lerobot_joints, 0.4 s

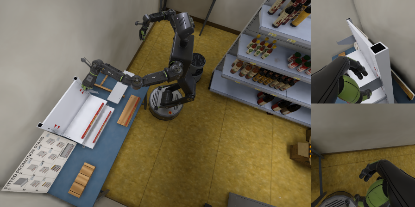R joints 65 69 -59 119 75 -95 101, 412 -283 276, -18 46 -87, 57 -68 -47, 40, tips 15 20 124, 24 74 125, 6 75 125, -10 41 66, -21 39 60. L joints 91 35 -73 49 38 -85 91, 699 433 391, 32 -1 -95, -25 -96 -8, 31, tips 15 -24 125, 24 -70 126, 6 -70 126, -10 -39 64, -21 -40 59. Torso joints 450. Base. Camera 148 916 1394, 0 -41 -91, -98 -17 8
{"right_j1.pos": 64.8, "right_j2.pos": 68.7, "right_j3.pos": -58.9, "right_j4.pos": 119.0, "right_j5.pos": 75.3, "right_j6.pos": -94.5, "right_j7.pos": 101.1, "right_grip.pos": 41, "right_thumb_x.pos": 15.3, "right_thumb_y.pos": 19.5, "right_thumb_z.pos": 123.9, "right_index_x.pos": 23.9, "right_index_y.pos": 73.8, "right_index_z.pos": 125.3, "right_middle_x.pos": 6.1, "right_middle_y.pos": 74.9, "right_middle_z.pos": 125.1, "right_ring_x.pos": -10.2, "right_ring_y.pos": 40.7, "right_ring_z.pos": 65.5, "right_little_x.pos": -21.1, "right_little_y.pos": 39.0, "right_little_z.pos": 59.5, "left_j1.pos": 91.3, "left_j2.pos": 34.6, "left_j3.pos": -73.5, "left_j4.pos": 49.0, "left_j5.pos": 38.3, "left_j6.pos": -84.8, "left_j7.pos": 90.7, "left_grip.pos": 33, "left_thumb_x.pos": 14.7, "left_thumb_y.pos": -23.8, "left_thumb_z.pos": 124.8, "left_index_x.pos": 23.9, "left_index_y.pos": -70.3, "left_index_z.pos": 125.8, "left_middle_x.pos": 6.0, "left_middle_y.pos": -70.0, "left_middle_z.pos": 125.7, "left_ring_x.pos": -9.9, "left_ring_y.pos": -39.5, "left_ring_z.pos": 64.4, "left_little_x.pos": -21.5, "left_little_y.pos": -39.6, "left_little_z.pos": 58.8, "t1.pos": 449.7, "forward.pos": 0.0, "left.pos": 0.0, "turn_left.pos": 0.0}

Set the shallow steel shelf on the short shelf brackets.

{"right_j1.pos": 61.6, "right_j2.pos": 65.3, "right_j3.pos": -59.8, "right_j4.pos": 114.5, "right_j5.pos": 72.5, "right_j6.pos": -89.8, "right_j7.pos": 105.9, "right_grip.pos": 31, "right_thumb_x.pos": 15.3, "right_thumb_y.pos": 21.6, "right_thumb_z.pos": 124.5, "right_index_x.pos": 23.3, "right_index_y.pos": 72.1, "right_index_z.pos": 125.8, "right_middle_x.pos": 6.1, "right_middle_y.pos": 72.8, "right_middle_z.pos": 125.6, "right_ring_x.pos": -10.1, "right_ring_y.pos": 40.6, "right_ring_z.pos": 66.3, "right_little_x.pos": -21.4, "right_little_y.pos": 38.9, "right_little_z.pos": 60.2, "left_j1.pos": 88.5, "left_j2.pos": 27.9, "left_j3.pos": -71.6, "left_j4.pos": 46.1, "left_j5.pos": 41.0, "left_j6.pos": -93.3, "left_j7.pos": 94.7, "left_grip.pos": 48, "left_thumb_x.pos": 14.8, "left_thumb_y.pos": -15.9, "left_thumb_z.pos": 124.7, "left_index_x.pos": 23.8, "left_index_y.pos": -77.7, "left_index_z.pos": 125.7, "left_middle_x.pos": 5.9, "left_middle_y.pos": -77.2, "left_middle_z.pos": 125.7, "left_ring_x.pos": -9.9, "left_ring_y.pos": -40.4, "left_ring_z.pos": 66.2, "left_little_x.pos": -21.1, "left_little_y.pos": -39.7, "left_little_z.pos": 58.6, "t1.pos": 449.7, "forward.pos": 0.0, "left.pos": 0.0, "turn_left.pos": 0.0}
